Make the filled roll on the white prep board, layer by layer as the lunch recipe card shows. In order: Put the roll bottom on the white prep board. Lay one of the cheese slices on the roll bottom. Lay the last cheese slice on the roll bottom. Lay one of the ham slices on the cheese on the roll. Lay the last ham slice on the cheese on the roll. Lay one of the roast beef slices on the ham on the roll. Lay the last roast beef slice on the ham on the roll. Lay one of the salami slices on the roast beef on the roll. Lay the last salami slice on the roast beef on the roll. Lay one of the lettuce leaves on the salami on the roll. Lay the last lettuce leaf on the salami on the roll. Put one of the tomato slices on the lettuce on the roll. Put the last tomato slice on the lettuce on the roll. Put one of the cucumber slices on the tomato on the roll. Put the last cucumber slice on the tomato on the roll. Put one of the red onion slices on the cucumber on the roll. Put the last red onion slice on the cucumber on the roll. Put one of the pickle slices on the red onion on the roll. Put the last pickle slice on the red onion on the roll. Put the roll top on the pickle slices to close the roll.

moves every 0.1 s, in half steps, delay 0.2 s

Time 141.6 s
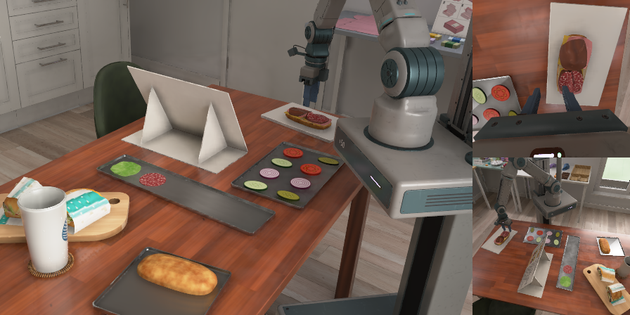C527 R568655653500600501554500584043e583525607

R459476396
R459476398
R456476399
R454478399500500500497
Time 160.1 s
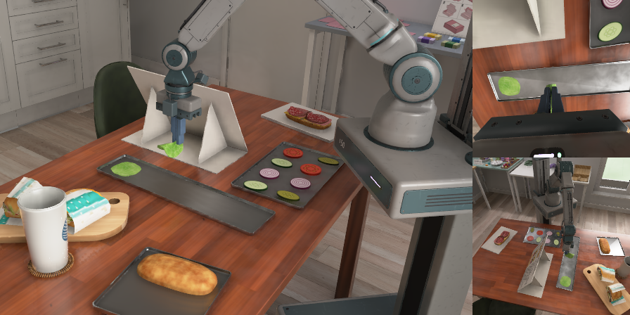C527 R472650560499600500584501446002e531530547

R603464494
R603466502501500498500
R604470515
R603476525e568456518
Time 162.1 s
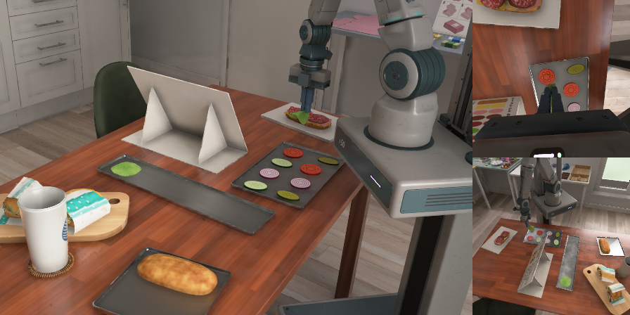C527 R560646615500600499584500446002e576508579

R540518600
R539520601
R537520601
R535520600
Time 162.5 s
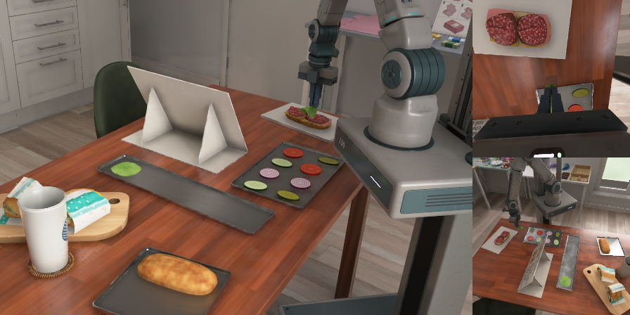C527 R569650636500600499584499446002e581514593

R533518602
R533522602
R529530593
R523540576
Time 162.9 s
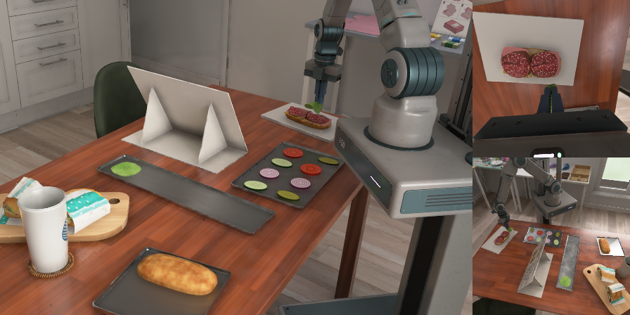C527 R577654658500600499584499446002e585524605

R512544547502500501500
R506540518502500501540
R499524502502500501540
R498508499502500501530
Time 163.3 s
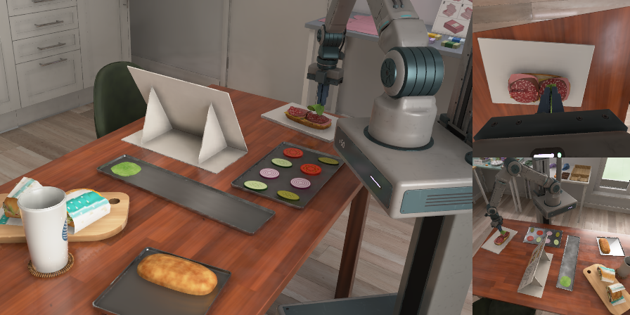C527 R581662672500600499584499446002e587535616

hold
hold
hold
hold
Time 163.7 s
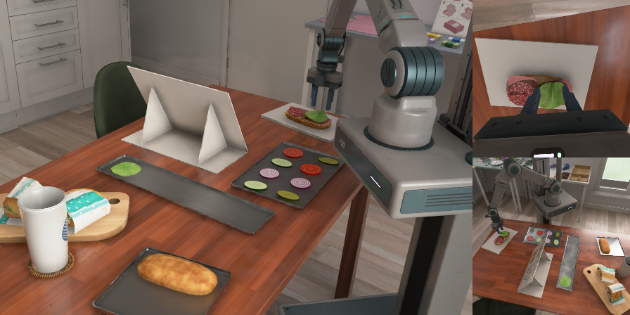C527 R581664672500600500584500446044e587537617

hold
hold
hold
hold
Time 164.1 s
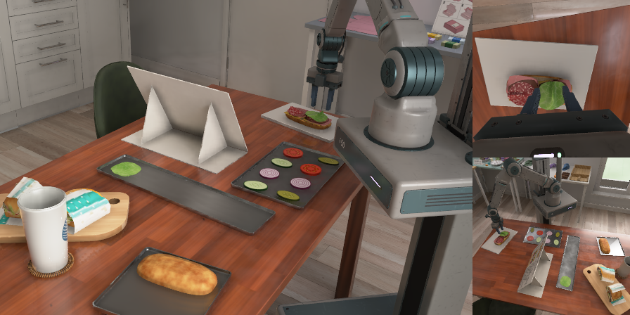C527 R581664672500600500584500446044e587537617

hold
R499480498
R493460494
R470448482e491462471
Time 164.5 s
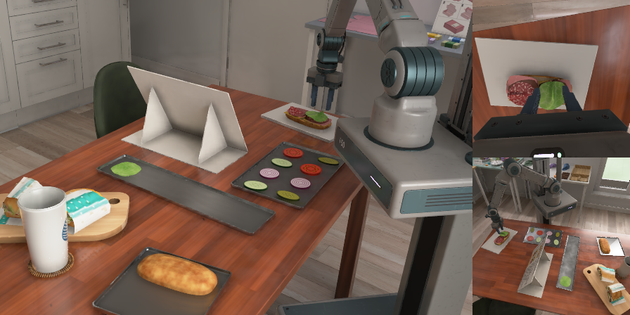C527 R581664672500600500584500446044e587537617

R443446464
R425446453
R418448449
R418450449
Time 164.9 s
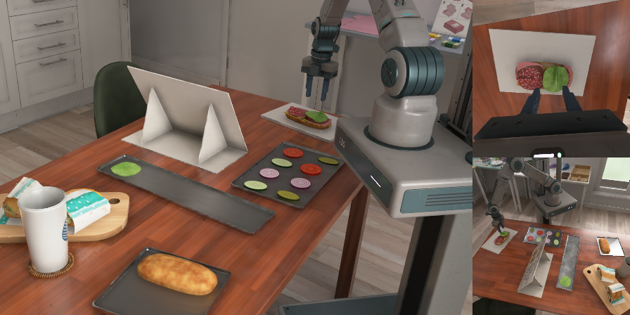C527 R573653667500600500584500446044e585530611

R419450447498500499497
R417450447
R417450447
R417452447
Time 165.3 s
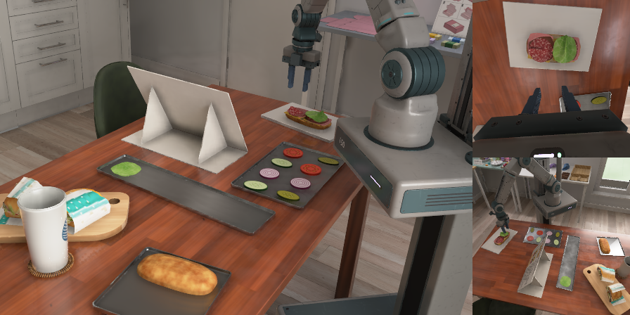C527 R555642656500600500584500446041e576521600

R416452449500500500497e481478454
R416452449
R417450447
R415452446
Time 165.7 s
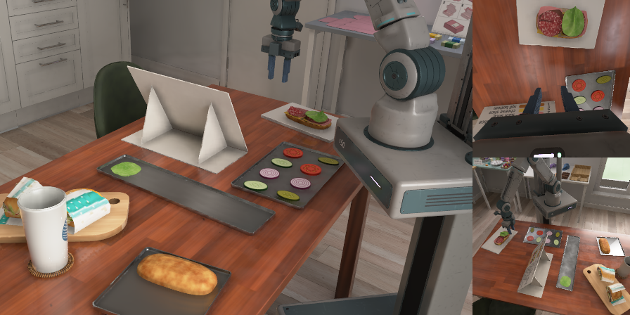C527 R537632645500600500584500446038e570516589

R415454446498500499497
R416454449
R417454447
R415456446
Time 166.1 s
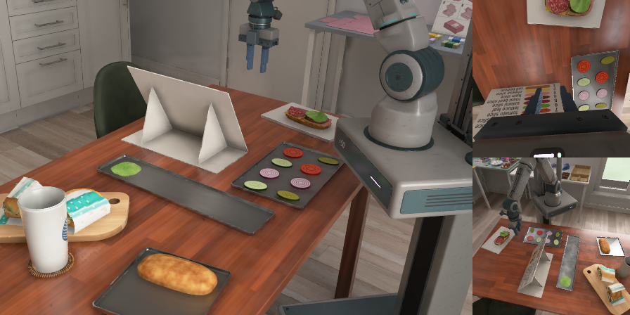C527 R519621634501600500584500446035e565513579

R413458446499500502497
R413462446
R413466444e472508482
R410476443e464514486
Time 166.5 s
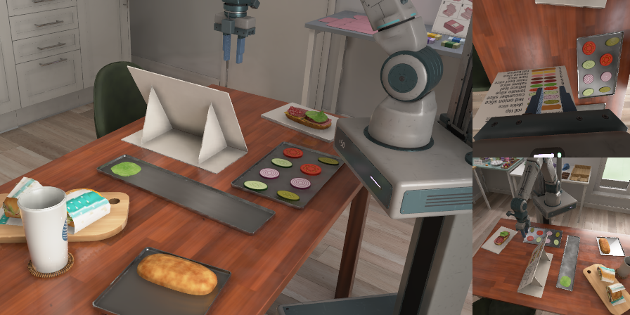C527 R501612622500600500584500446032e560512573

R410484443e458522487
R408494440
R408502442500500500497
R410518443
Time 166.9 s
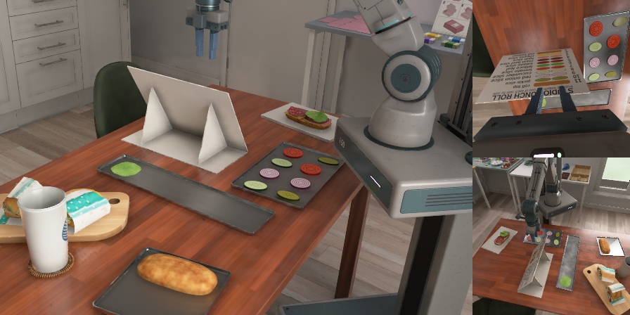C527 R482607610500600500584500446032e553515569

R415536446
R424556451
R433572457
R441584464
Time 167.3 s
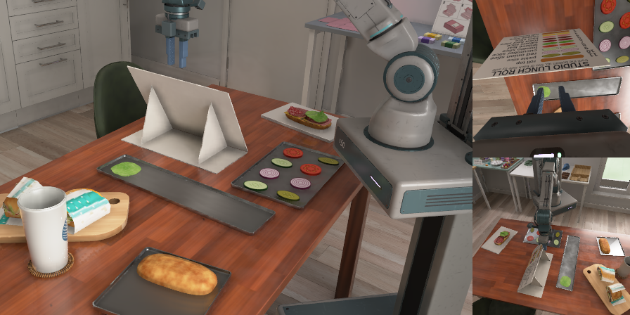C527 R463612599500600500584500446029e541524566

R449590468
R454594471
R458598472
R461600475
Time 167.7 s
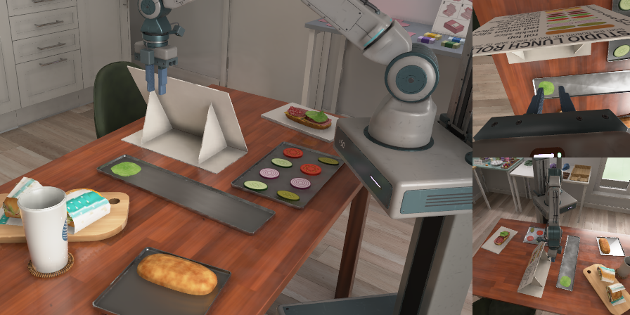C527 R452628592500600500584500446029e529537564

R463600476e463578500
R462598478
R464598480
R466596479
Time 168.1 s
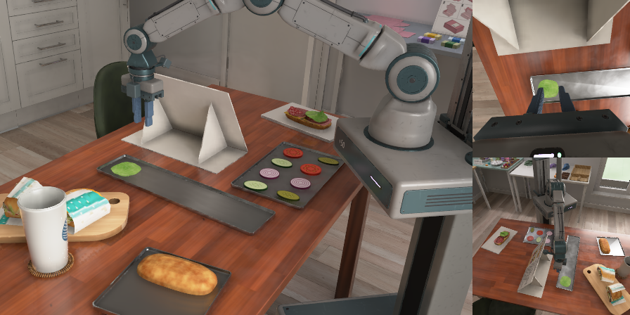C527 R442652586500600500584500446029e519553563

R470590480
R481568487
R491546494
R496522499
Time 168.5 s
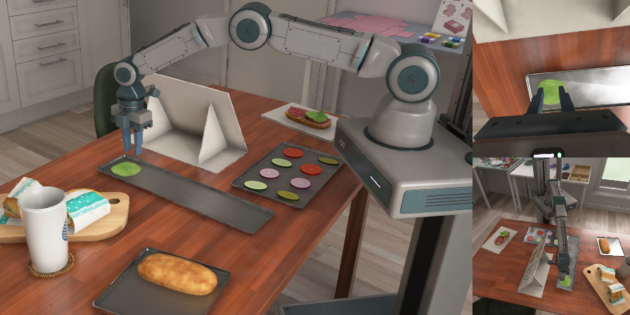C527 R436671581500600500584500446029e513574561

R498510499
hold
hold
hold
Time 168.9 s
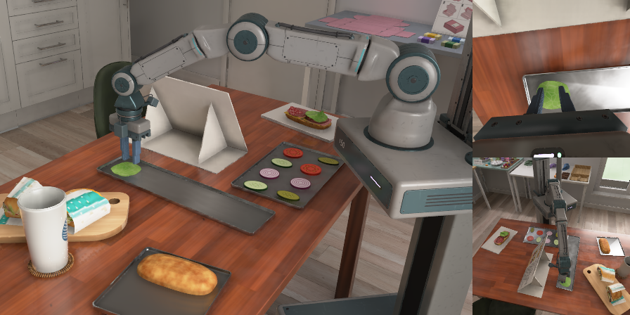C527 R435676581500600500584500446029e512580561

R502512501
R504524499
R504524499
R500514500
R500506500
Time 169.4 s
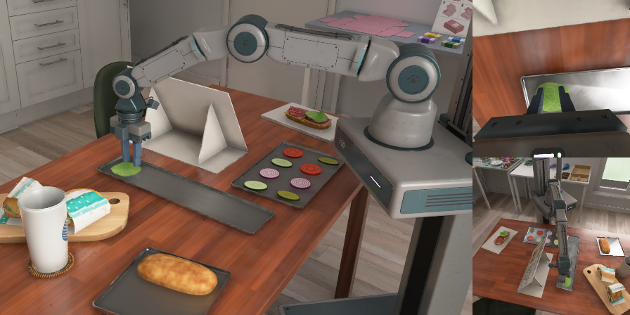C527 R435678581500600500584500446029e512581561

R500508500
hold
hold
R500508500500500500495
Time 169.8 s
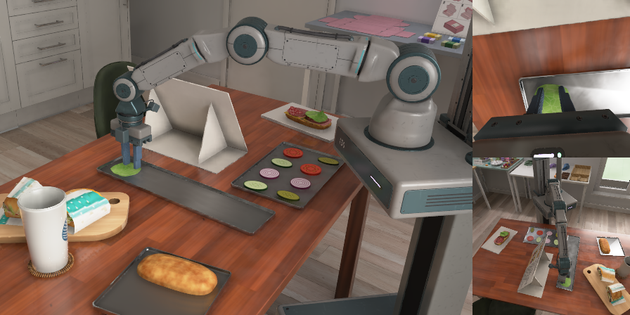C527 R435680581500600500584500446029e512582561

hold
R502508501500500500495
hold
R502508501499500498495
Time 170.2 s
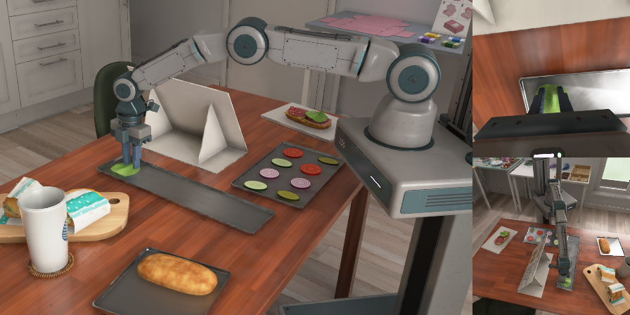C527 R435680581499600500584501446024e512582561

hold
R500508500500500500495
hold
R502508499500500500497
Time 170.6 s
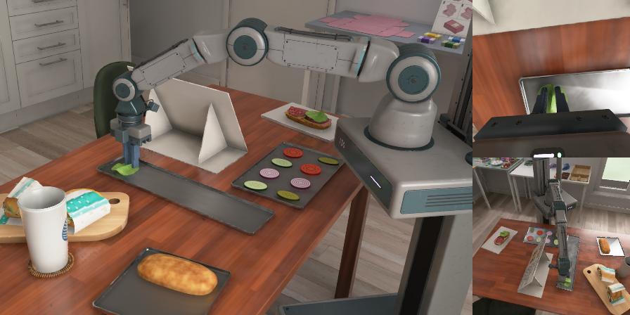C527 R435680581500600500584500446015e512583561

hold
R502508501501500498497
hold
hold
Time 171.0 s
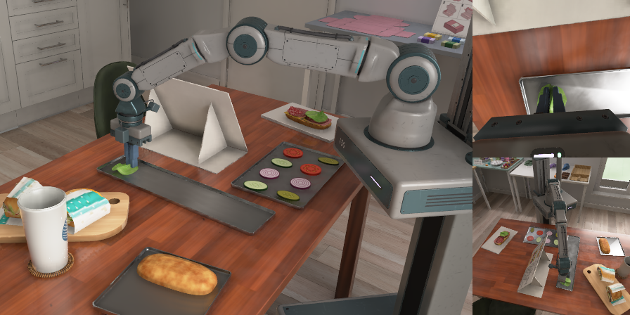C527 R435680581499600500584501446006e512582561

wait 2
R500508500498500499505
hold
R502508501500500500500
hold
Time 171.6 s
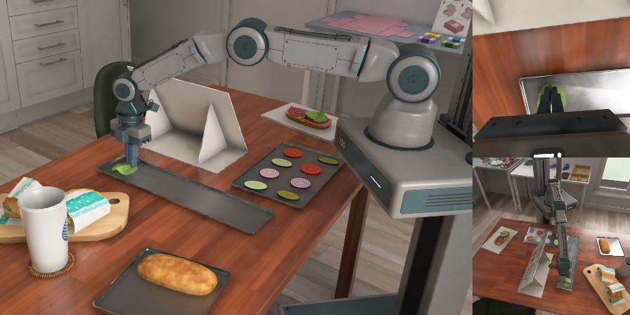C527 R435680581500600500584500446002e512583561

hold
hold
R502488501
R502466499
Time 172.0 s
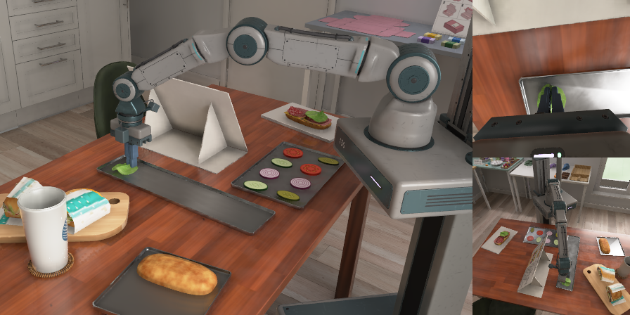C527 R435680581500600500584500446002e512583561

R513436491
R529418483
R549416472
R568428462
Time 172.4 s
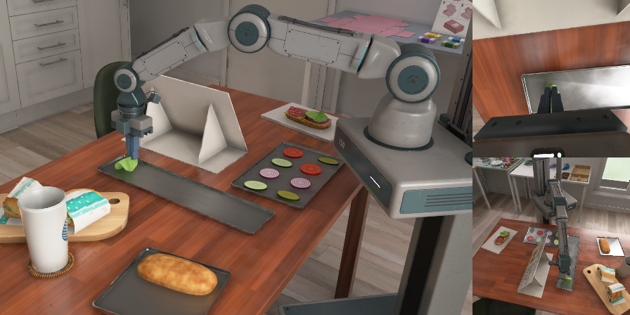C527 R437671580500600500584500446002e512575560

R580436457e544382481
R585442459e550392482
R588444463e553402481
R590446464e557408480
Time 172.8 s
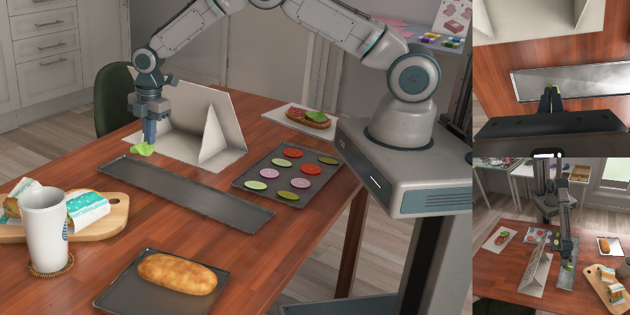C527 R452656572499600500584501446002e520549556

R591448468e561416481
R596452474e564422484
R598456482e570428487
R603460488e570434492
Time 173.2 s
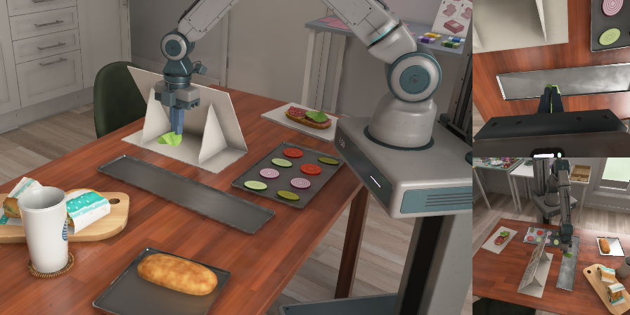C527 R471645565499600500584501446002e532528552

R604470499e569442496
R606478507501500498500e568450501
R605486519
R604490530
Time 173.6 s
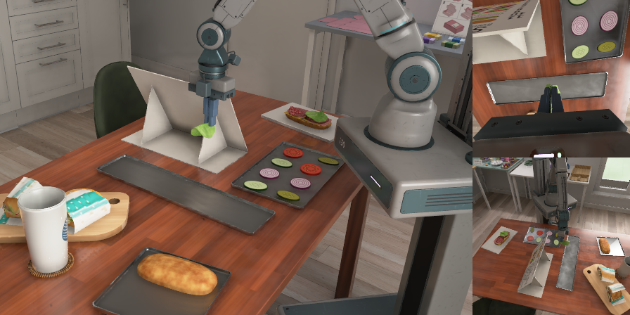C527 R493637563499600500584501446002e548514550

R600494543
R595498554
R588502565
R582506572
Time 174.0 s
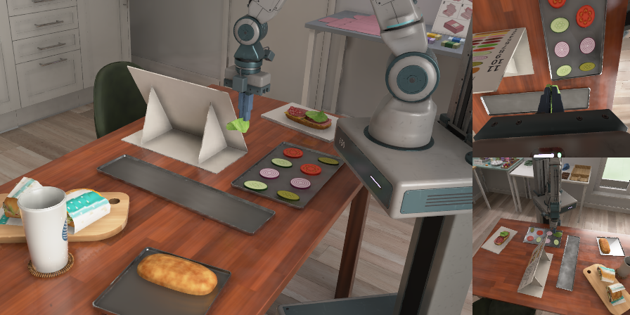C527 R515635570500600500584500446002e561506552

R576510578
R569512583
R564514587
R558516592
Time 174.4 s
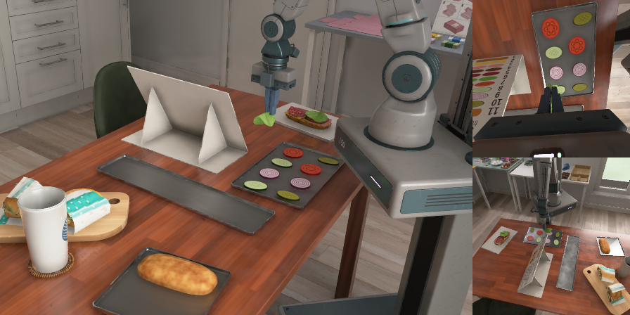C527 R530637583500600500584500446002e569503558

R553516597
R549518598
R546518599e516520566
R542520598
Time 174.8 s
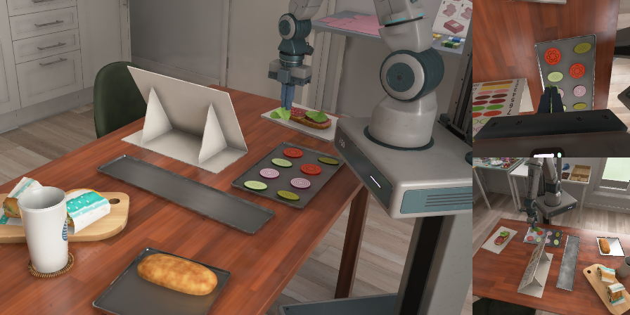C527 R544640605500600499584500446002e572505569

R540520600
R535520600
R532520604502500501500
R531520603
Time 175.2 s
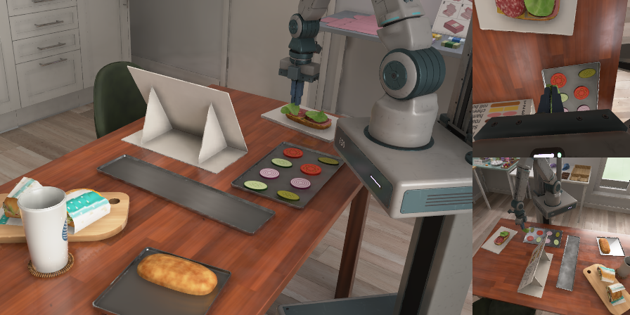C527 R553644626500600499584499446002e575511584

R529520603
R526520604
R526520606
R524522606
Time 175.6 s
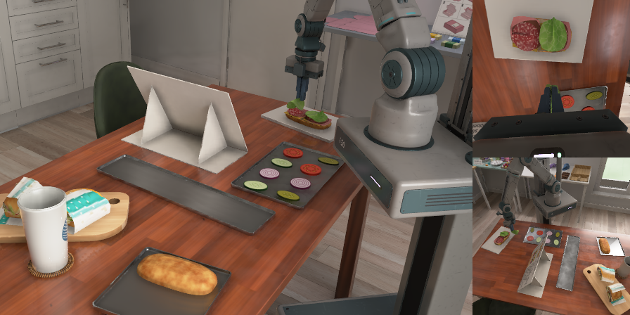C527 R560649648500600500584500446002e577519597

R522522605e521558559
R518524602e520562559
R517534593
R512544578
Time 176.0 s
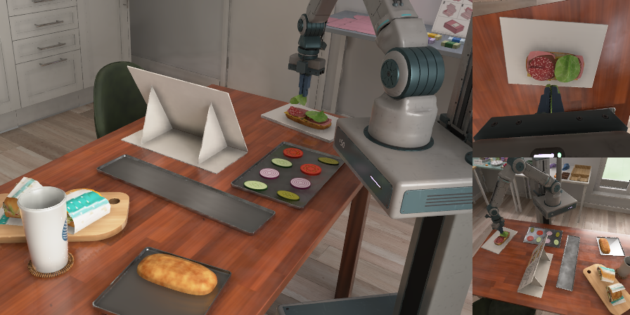C527 R565653671501600500584499446002e580530610

R509548546
R504540518502500501540
R499524502502500501540
R500508500502500501533
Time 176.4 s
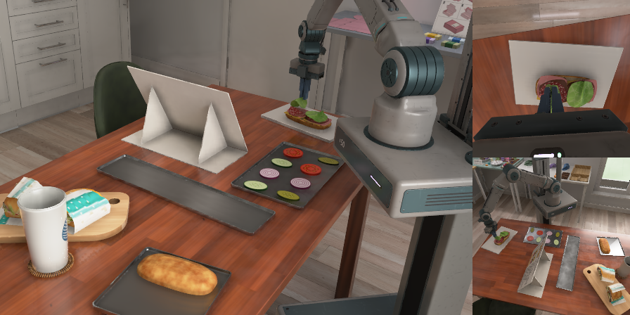C527 R568662684500600499584499446002e582544620

hold
hold
hold
hold
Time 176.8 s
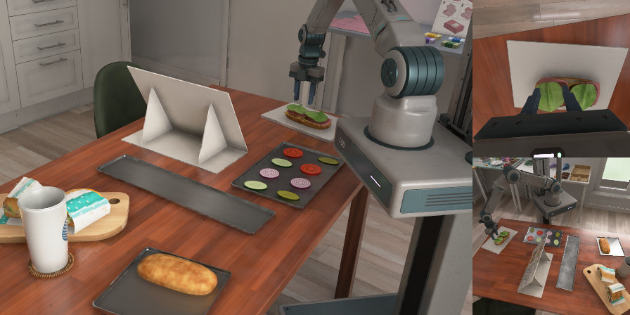C527 R568664684500600500584500446044e582546621

hold
hold
hold
hold
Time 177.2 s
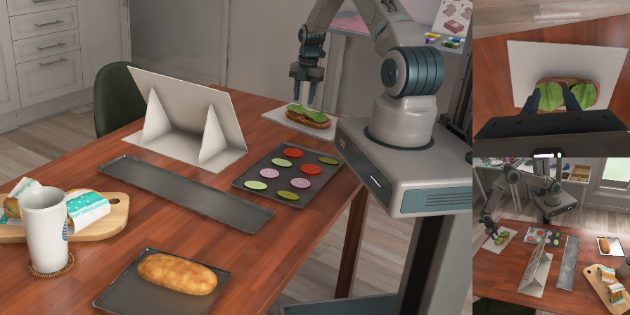C527 R568664684500600500584500446044e582546621

hold
hold
R498500499
R494500498 B498500500
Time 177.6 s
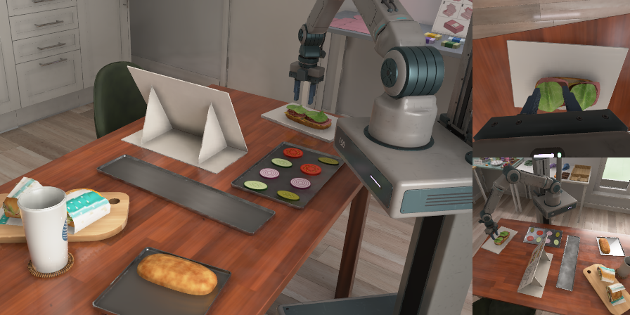C527 R568664684500600500584500446044e582546621

R490500497 B495500500
R486500496 B493500500
R483500495 B491500500
R479500494 B489500499
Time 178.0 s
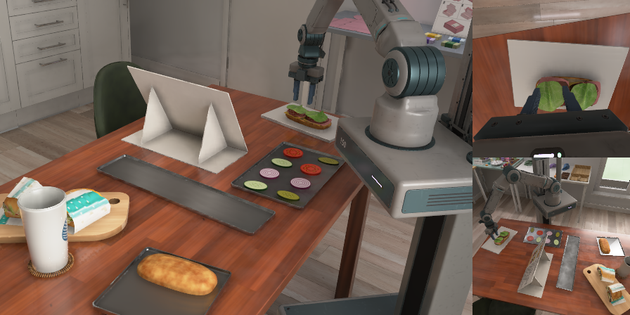C527 R567664684500600500584500446044e582546621

R476498496 B488500499
R476498496 B487500499
R472500495 B485500499
R469500492 B484500500
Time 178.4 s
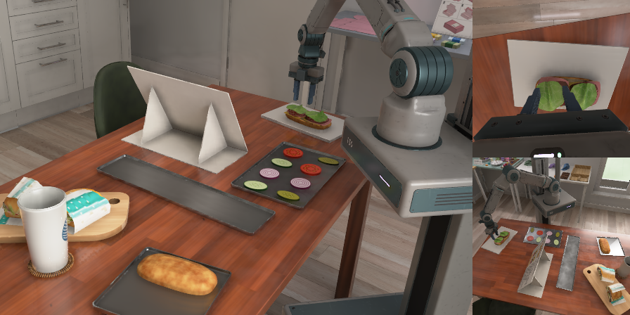C527 R567664684500600500584500446044e583546621

R469500492 B484500500
R467500491 B484500500
R467500493 B484500499
R470500494 B484500499
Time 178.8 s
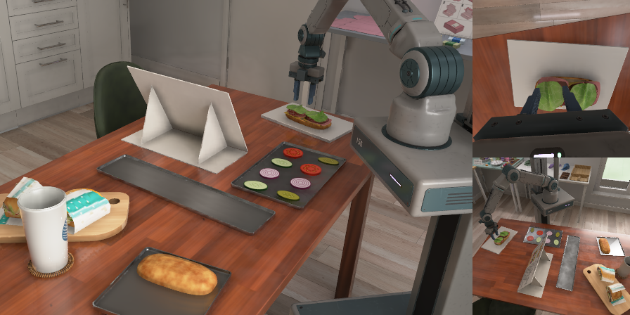C527 R567664684500600500584500446044e586547622

R470500494 B485500500
R473500493 B486500500
R475498493 B487500500
R479500494 B489500500
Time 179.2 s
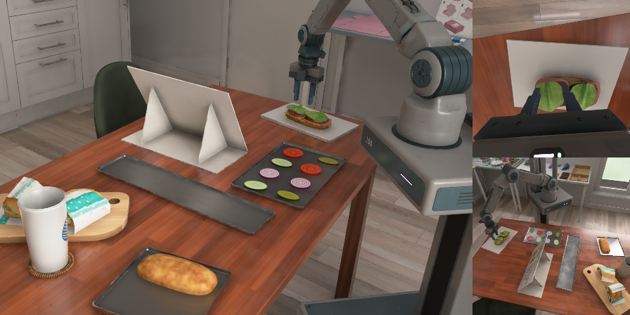C527 R567664684500600500584500446044e589547622

R482500497 B491500500
R484500498 B493500500
R488500497 B494500501
R493500496
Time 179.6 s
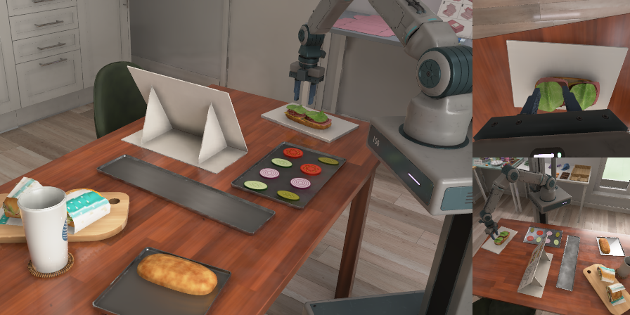C527 R568664684500600501584500446044e591548622

hold
hold
hold
R502500501
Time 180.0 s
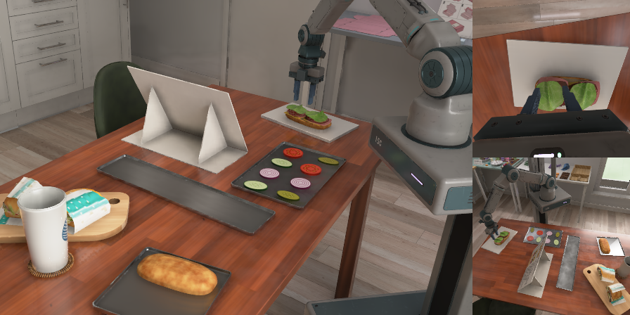C527 R567664684500600501584500446044e591548622

hold
hold
R499482498
R499468489500498500500
R492470461500492500500
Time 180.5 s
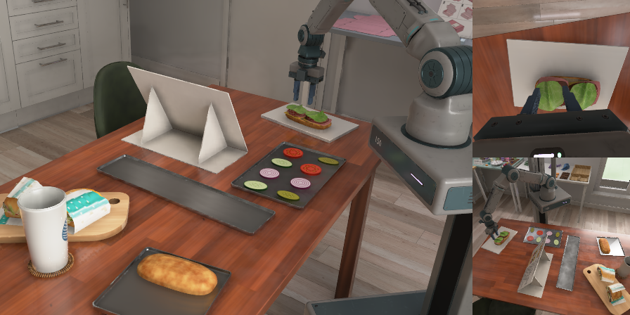C527 R567664684500600500584500446044e591548622

R486482430500484500510
R478494411500474500500
R478504405500468500516
R478510405500466500500
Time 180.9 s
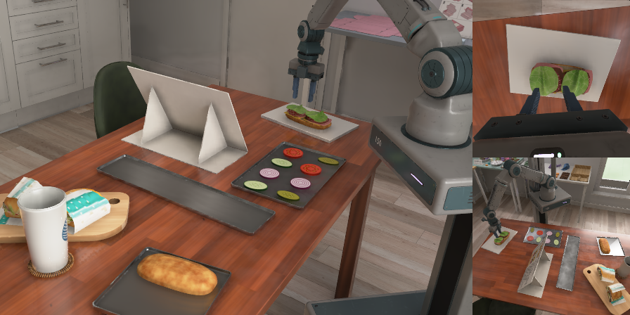C527 R565659676500600501587500451046e591540617

R478512403498466499508
R478514403498466499500
R480518406500464500500
R478520405500464500500
